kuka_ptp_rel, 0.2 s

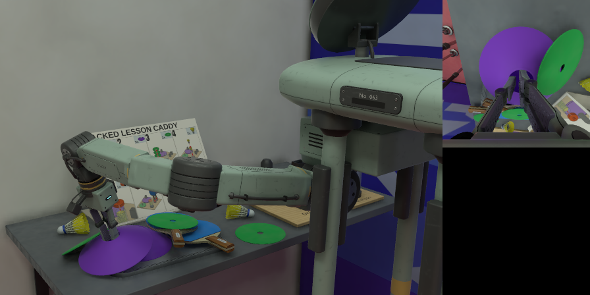R joints -92 102 92 86 60 88 -96, 614 358 88, 6 -30 -95, 97 23 -2, 10. Torso joints 607. Base. Camera -532 885 643, 77 -59 -26, -61 -80 0

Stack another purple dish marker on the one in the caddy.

PTP_REL {A1 -3.66, A2 0.89, A3 -1.06, A4 4.00, A5 -0.78, A6 0.03, A7 -0.49}
GRIP(10.4)
